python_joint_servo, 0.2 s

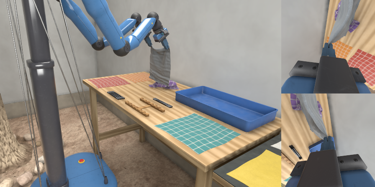R joints -16 29 98 -9 -94 -78, 671 -86 324, 56 0 -83, 83 0 56, 2. L joints -13 28 100 -8 -95 -80, 669 113 326, 57 1 -82, -82 0 -57, 2. Torso joints 781. Base. Camera -265 -1200 478, 52 79 -32, 84 -54 1
right.servo_j([-0.273, 0.507, 1.715, -0.154, -1.645, -1.353])
right.gripper.move(0.002)
left.servo_j([-0.222, 0.487, 1.753, -0.134, -1.651, -1.400])
left.gripper.move(0.002)
torso.move(0.781)
base.move(0.000, 0.000, 0.000)

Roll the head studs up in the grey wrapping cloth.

right.servo_j([-0.275, 0.485, 1.711, -0.149, -1.631, -1.346])
right.gripper.move(0.005)
left.servo_j([-0.224, 0.465, 1.749, -0.135, -1.637, -1.396])
left.gripper.move(0.000)
